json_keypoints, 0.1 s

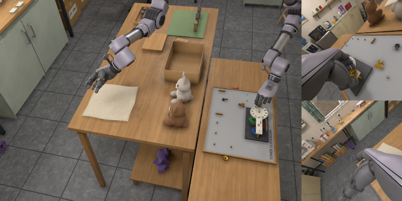R 774 -276 354, 87 -8 -49, -31 -86 -40, 96, tips 15 -12 123, 26 105 124, 5 106 125, -16 106 122, -40 102 103. L 216 385 91, 3 -2 -100, -99 11 -3, 30, tips 15 -24 124, 22 -69 125, 5 -69 125, -11 -40 65, -27 -38 59. Base. Camera 1383 535 1305, -53 -41 -74, -55 83 -6
{"right": {"points": [670.1, -265.7, 412.9, 792.1, -225.6, 377.4, 756.2, -325.4, 330.5], "thumb": [15.0, -12.1, 123.1], "index": [25.9, 105.4, 124.4], "middle": [5.0, 106.3, 125.3], "ring": [-16.1, 106.2, 121.7], "little": [-39.7, 102.0, 103.2]}, "left": {"points": [212.7, 387.1, 211.2, 191.0, 387.9, 90.5, 240.5, 382.3, 91.9], "thumb": [15.1, -24.2, 124.0], "index": [22.5, -69.3, 125.3], "middle": [5.0, -68.7, 124.9], "ring": [-11.4, -40.5, 65.4], "little": [-27.1, -37.6, 58.8]}, "base": [0.0, 0.0, 0.000]}

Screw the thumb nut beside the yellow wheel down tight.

{"right": {"points": [670.2, -265.6, 412.9, 792.3, -225.6, 377.4, 756.3, -325.5, 330.7], "thumb": [15.0, -12.0, 123.1]}, "left": {"points": [212.5, 382.2, 211.1, 192.0, 378.1, 90.4, 240.8, 388.6, 92.0], "thumb": [14.8, -24.3, 124.0], "index": [22.3, -68.7, 125.2], "middle": [5.0, -68.0, 124.8], "ring": [-11.5, -40.6, 65.4], "little": [-27.1, -37.9, 59.2]}, "base": [0.2, -0.1, 0.000]}
